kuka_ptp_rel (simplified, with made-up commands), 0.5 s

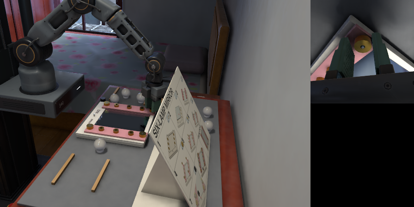R joints 0 41 93 0 46 129, 557 3 59, -1 0 -100, 78 -62 -1, 29. Torso joints 440. Base. Camera 716 -966 599, -13 87 -47, 98 18 6

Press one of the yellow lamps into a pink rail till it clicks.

PTP_REL {A1 -8.33, A2 3.91, A3 -10.28, A4 -0.06, A5 6.37, A6 1.84}
GRIP(25.3)
